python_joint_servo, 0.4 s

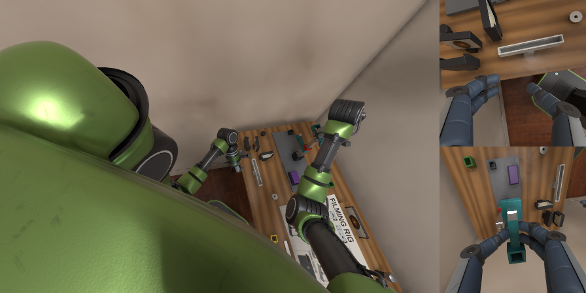R joints -15 25 100 -31 -97 -128, 629 -126 338, 8 10 -99, -68 73 2, 10, tips 0 -11 145, 12 15 147, -12 15 146. L joints -1 -11 104 35 -109 29, 406 122 112, 32 -27 -91, -84 -52 -15, 46, tips 0 32 145, 12 -30 146, -12 -30 146. Torso joints 757. Base. Camera 84 37 962, 35 25 -90, 58 -81 0
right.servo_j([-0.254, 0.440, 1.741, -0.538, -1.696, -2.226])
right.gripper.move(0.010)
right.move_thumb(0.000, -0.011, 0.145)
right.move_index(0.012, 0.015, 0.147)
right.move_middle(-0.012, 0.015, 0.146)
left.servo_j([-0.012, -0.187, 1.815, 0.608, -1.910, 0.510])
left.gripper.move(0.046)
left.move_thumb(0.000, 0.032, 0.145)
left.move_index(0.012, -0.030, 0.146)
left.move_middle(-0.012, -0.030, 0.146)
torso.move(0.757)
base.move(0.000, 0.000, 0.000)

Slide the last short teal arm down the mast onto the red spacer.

right.servo_j([-0.245, 0.452, 1.708, -0.535, -1.660, -2.269])
right.gripper.move(0.000)
right.move_thumb(0.000, 0.011, 0.134)
right.move_index(0.012, -0.008, 0.136)
right.move_middle(-0.012, -0.006, 0.137)
left.gripper.move(0.045)
base.move(0.000, 0.000, 0.001)
